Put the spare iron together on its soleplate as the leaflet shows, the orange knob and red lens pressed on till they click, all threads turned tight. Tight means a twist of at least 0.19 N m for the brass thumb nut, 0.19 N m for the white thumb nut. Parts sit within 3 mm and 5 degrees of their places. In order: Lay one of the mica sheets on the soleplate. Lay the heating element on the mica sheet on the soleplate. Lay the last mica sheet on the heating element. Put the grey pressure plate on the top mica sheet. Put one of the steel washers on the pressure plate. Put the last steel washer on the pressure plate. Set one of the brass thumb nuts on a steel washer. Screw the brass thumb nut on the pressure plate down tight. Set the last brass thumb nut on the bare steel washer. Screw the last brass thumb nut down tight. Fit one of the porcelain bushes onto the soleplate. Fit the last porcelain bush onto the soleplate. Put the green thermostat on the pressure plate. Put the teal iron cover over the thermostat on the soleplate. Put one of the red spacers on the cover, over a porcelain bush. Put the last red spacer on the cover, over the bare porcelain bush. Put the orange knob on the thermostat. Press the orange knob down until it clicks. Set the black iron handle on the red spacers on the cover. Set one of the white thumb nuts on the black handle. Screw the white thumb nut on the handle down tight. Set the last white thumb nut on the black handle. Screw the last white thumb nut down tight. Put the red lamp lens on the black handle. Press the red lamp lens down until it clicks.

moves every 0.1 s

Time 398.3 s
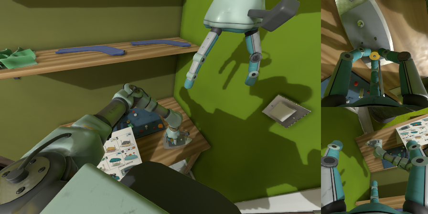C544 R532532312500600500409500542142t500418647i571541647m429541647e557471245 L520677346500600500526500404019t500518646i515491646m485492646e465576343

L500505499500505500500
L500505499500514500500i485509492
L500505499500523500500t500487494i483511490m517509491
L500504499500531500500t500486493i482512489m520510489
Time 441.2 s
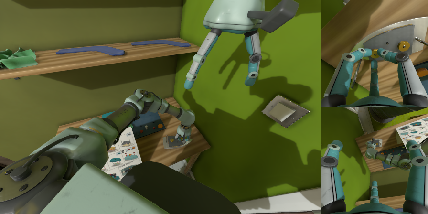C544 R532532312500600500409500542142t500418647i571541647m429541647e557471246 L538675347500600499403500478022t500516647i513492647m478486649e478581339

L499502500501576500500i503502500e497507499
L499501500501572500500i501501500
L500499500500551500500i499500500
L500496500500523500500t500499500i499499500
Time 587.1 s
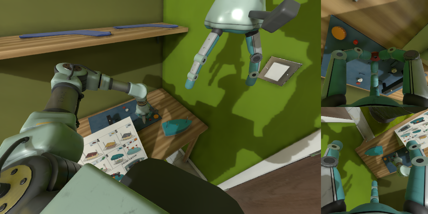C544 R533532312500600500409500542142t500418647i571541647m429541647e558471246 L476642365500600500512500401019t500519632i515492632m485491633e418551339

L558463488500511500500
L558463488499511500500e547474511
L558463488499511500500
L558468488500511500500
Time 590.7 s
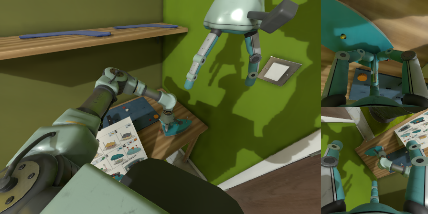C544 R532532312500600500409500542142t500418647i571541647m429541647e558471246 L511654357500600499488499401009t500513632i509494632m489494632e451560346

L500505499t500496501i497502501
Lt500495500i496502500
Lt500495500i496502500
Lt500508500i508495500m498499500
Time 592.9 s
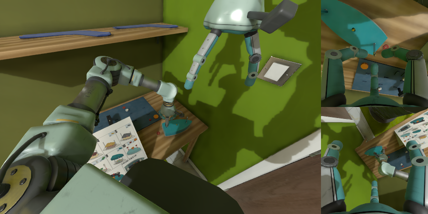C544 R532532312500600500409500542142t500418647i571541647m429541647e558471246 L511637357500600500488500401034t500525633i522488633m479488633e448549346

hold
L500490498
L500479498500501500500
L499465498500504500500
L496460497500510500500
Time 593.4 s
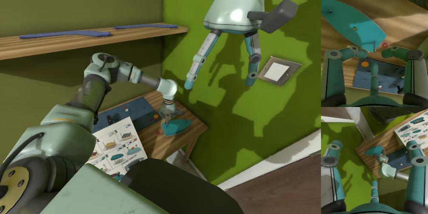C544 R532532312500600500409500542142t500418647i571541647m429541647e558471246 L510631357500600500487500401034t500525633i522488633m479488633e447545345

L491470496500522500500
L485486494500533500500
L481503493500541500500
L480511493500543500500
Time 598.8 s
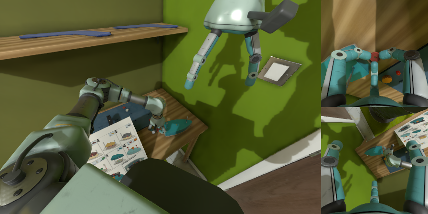C544 R533532312500600500409500542142t500418647i571541647m429541647e558471246 L496656352500600500405500470020t500519632i515492632m485491632e432569343

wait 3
L501500499
hold
Li496503498m504504497
L501501499
hold
hold
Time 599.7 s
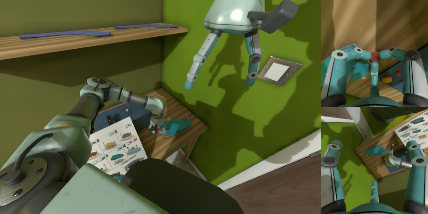C544 R533532312500600500409500542142t500418647i571541647m429541647e558471246 L496656352500600500405500470020t500520632i514492632m485492632e433569343

L500489498
L500476498
L501459499
L502449499
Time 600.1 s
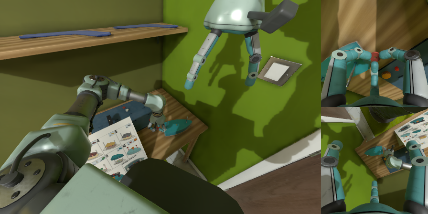C544 R533532312500600500409500542142t500418647i571541647m429541647e558471246 L496650352500600500405500470020t500520632i514492632m485492632e432565343

L507442501500499500500
L515440504500497500500
L530444509499495500500
L540454512499493500500
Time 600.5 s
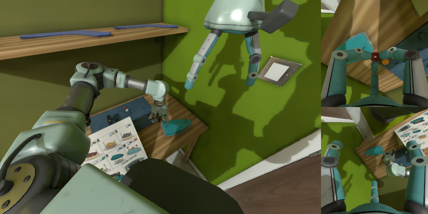C544 R533532312500600500409500542142t500418647i571541647m429541647e558471246 L500629354501600500406501467020t500520632i514492632m485492632e433552344

L537486511499494501500
L526517507500495501500
L512535502
L504533500
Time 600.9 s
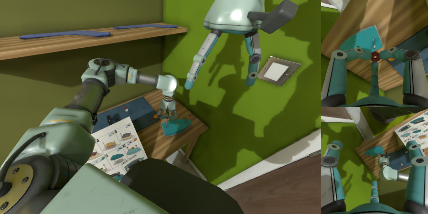C544 R532532312500600500409500542142t500418647i571541647m429541647e557471246 L510629357499600499408499461020t500520632i514492632m485492632e444552346

L500521499
hold
hold
hold
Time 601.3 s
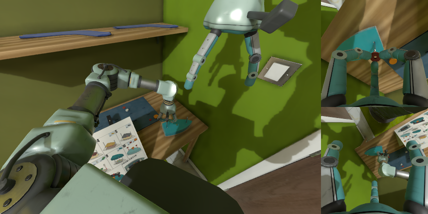C544 R532532312500600500409500542142t500418647i571541647m429541647e558471246 L511635357500600500408500461020t500520632i514492632m485492632e445555346

hold
L501505498t500495498i497503498m504504498
L501510498
L501513498
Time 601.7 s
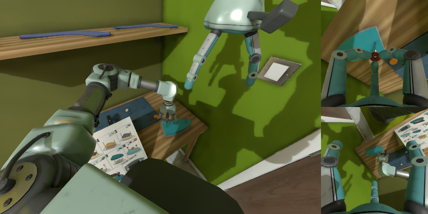C544 R532532312500600500409500542142t500418647i571541647m429541647e558471246 L511636357500600500408500461019t500519632i515492632m485492632e445556346

L500512499
L500509499
L500507499
L501504498
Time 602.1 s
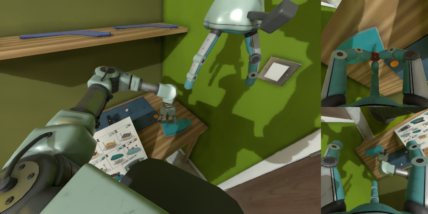C544 R532532312500600500409500542142t500418647i571541647m429541647e558471246 L511639357500600500408500461019t500519632i515493632m484493633e445558346

hold
hold
hold
L500506499
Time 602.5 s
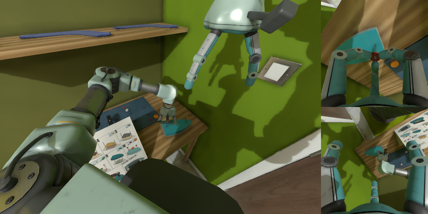C544 R532532312500600500409500542142t500418647i571541647m429541647e558471246 L511640357500600500408500461019t500519632i515493632m484493633e445559346

L500512499
L500519499
L500522499
L500529498
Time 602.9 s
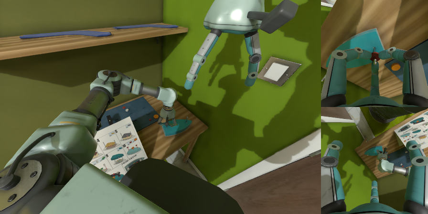C544 R532532312500600500409500542142t500418647i571541647m429541647e558471246 L511646357500600500408500461019t500519632i515493632m484493633e446562346

L501529499
L501524498
L500518498
L500510498
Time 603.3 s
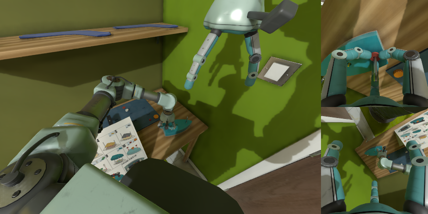C544 R532532312500600500409500542142t500418647i571541647m429541647e558471246 L511654357500600500408500461019t500519632i515493632m484493633e447568345

hold
hold
hold
Lt500497498i497502498m504502497
Lt500499499i499501499m501501499
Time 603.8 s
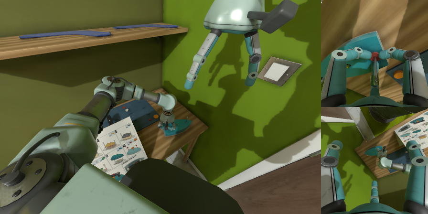C544 R532532312500600500409500542142t500418647i571541647m429541647e558471246 L511655357500600500408500461019t500519632i515493632m484492633e447568345

Lt500501500i501500500m499500500
Lt500502500i502499500m498499500
Lt500504500i504498500m497498500
Lt500505500i506496500m495496500
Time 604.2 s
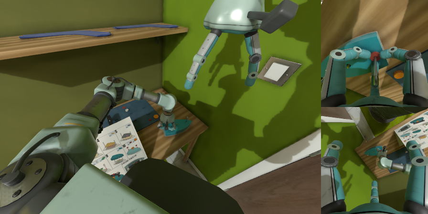C544 R532532312500600500409500542142t500418647i571541647m429541647e558471246 L511655357500600500408500461025t500522632i518491632m482491633e447568345

hold
Li503497500
hold
Li500499500m500499500
L501499499m500499500
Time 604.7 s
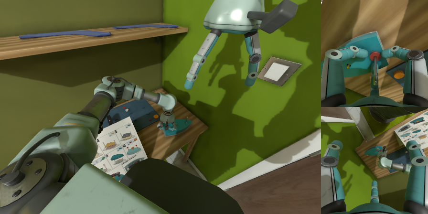C544 R532532312500600500409500542142t500418647i571541647m429541647e558471246 L511655357500600500408500461033t500525632i521488632m479488633e447568345

L501492499e500491501
L501482499e500484502
L500469499e498474503
L500460498e495471502
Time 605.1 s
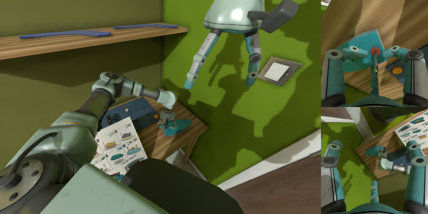C544 R532532312500600500409500542142t500418647i571541647m429541647e558471246 L511647357500600500408500461033t500525632i521488632m479488633e447564345

L500461499
L500469498
L500483499500500500500
hold
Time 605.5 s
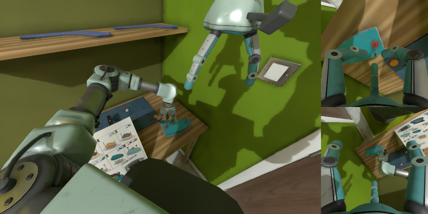C544 R532532312500600500409500542142t500418647i571541647m429541647e558471246 L511638357500600500408500461033t500525632i521488632m479488633e445557346

hold
hold
hold
L501492498m499500500
L501483498
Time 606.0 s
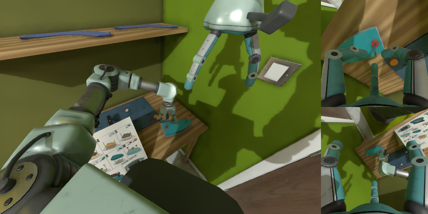C544 R532532312500600500409500542142t500418647i571541647m429541647e558471246 L511636357500600500408500461033t500525632i521488632m479488633e445556346

L501477498
L500478499
L500486499
L500493499
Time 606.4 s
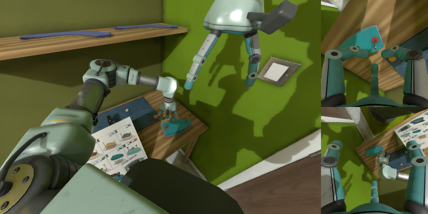C544 R532532312500600500409500542142t500418647i571541647m429541647e558471246 L511629357500600500408500461034t500525632i521488632m478488633e444551346

hold
hold
B501500499
B507499489
B518496472
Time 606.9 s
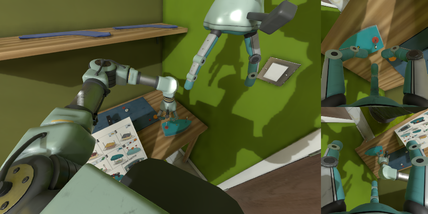C544 R533532312500600500409500542142t500418647i571541647m429541647e559471246 L511629357500600500408500461034t500525632i521488632m478488633e445551346

B528493455
B533492447
B531493451
B523495466
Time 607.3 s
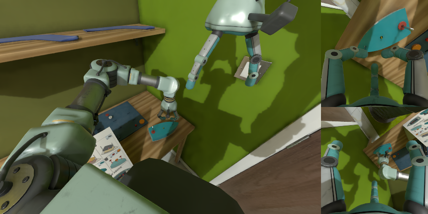C545 R533533313500600499409500542142t500418647i571541647m429541647e558472245 L511630357500600500408500461034t500525632i521488632m478488633e445551345

B510498485
hold
hold
hold
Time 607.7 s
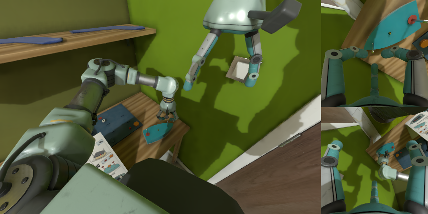C544 R532532311500600500409500542142t500418647i571541647m429541647e558471244 L510629356500600500408501461034t500525632i521488632m478488633e443550346

hold
hold
hold
hold
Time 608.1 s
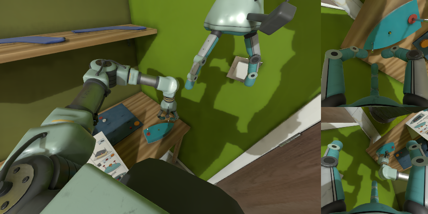C544 R533533313500600499409500542142t500418647i571541647m429541647e558472246 L511630357500600500408500461034t500525632i521488632m478488633e444551345

hold
hold
hold
hold
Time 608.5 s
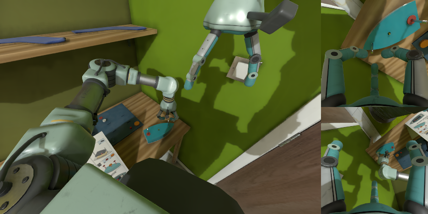C544 R532532312500600500409500542142t500418647i571541647m429541647e558471246 L511629357500600500408500461034t500525632i521488632m478488633e444551346

R502502500 L493499501500497500500
L481498503500494500500
L461500507500487500500
L445505510500482500500
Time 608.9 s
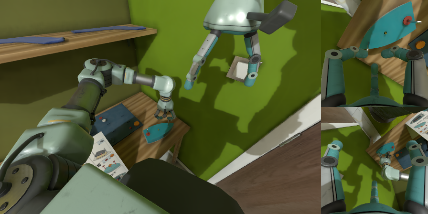C544 R532532312500600500409500542142t500418647i571541647m429541647e557471245 L505629358500600500410500455034t500525632i521488632m478488633e438550345

L432510513500478500500
L427512514500476500500
L426513515500475500500
L427513516500475501500
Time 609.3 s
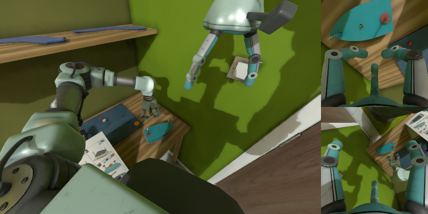C544 R532532312500600500409500542142t500418647i571541647m429541647e558471246 L481632364501600500426501432034t500525632i521488632m478488633e418552339

L427513515500475501500
L427512515500476501500
L426512515500476500500
L426512515500476500500
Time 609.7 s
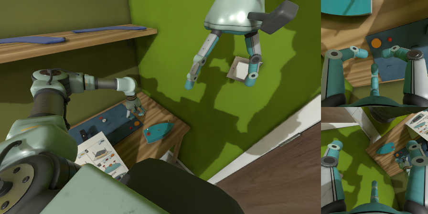C544 R533532312500600500409500542142t500418647i571541647m429541647e558471246 L455636369500600500449500414034t500525632i521488632m478488633e401555330

L426513515500475500500
R501501498 L427512515500475501500
L427512515500475501500
L427512515500475501500
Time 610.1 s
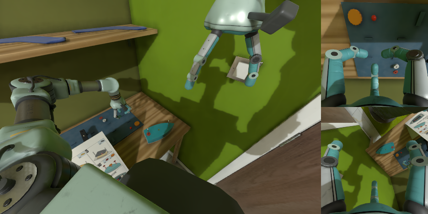C544 R533532312500600500409500542142t500418647i571541647m429541647e559471246 L430641375500600499477499403034t500525632i521488632m478488633e391557322

L426512515501475500500e487502488
L426512515501476500500
L426512515501476501500
L427513515500476501500
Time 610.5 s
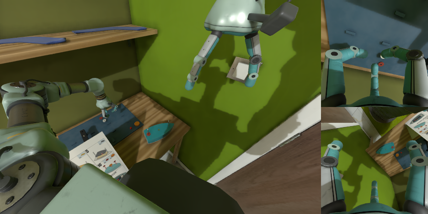C544 R533533312500600500409500542142t500418647i571541647m429541647e559471246 L404645381501600500507500400034t500525632i521488632m478488633e387559318

L433516514500478501500
L443520512501481500500
L463524507501487501500
L482525503
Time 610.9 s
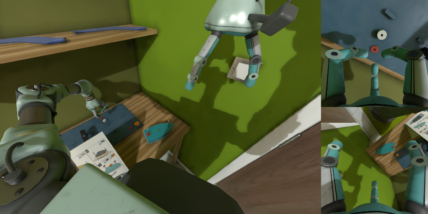C544 R533533312500600500409500542142t500418647i571541647m429541647e559471246 L383652385501600499530499405034t500525632i521488632m478488633e391565321

L496518500
hold
hold
hold
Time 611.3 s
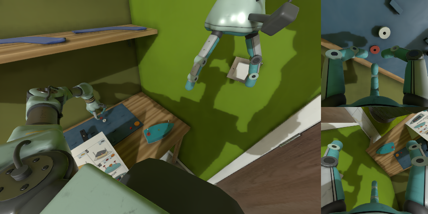C544 R533533312500600500409500542142t500418647i571541647m429541647e559471246 L382657386500600500532500405034t500525632i521488632m478488633e393568323

hold
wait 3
L501499498
hold
L501499498
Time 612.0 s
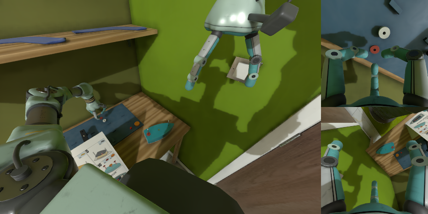C544 R533533312500600500409500542142t500418647i571541647m429541647e559471246 L382656386500600500532500405034t500525632i521488632m478488633e393567323

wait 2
L501507498
L501514498
L502520498
L501521498
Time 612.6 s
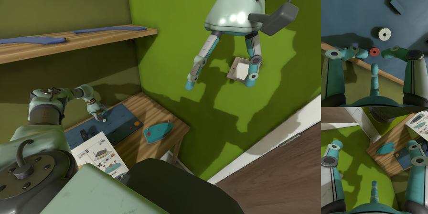C544 R533533312500600500409500542142t500418647i571541647m429541647e559471246 L382660386500600500532500405034t500525632i521488632m478488633e395570324

L502519498
L500514498
L501508499
hold
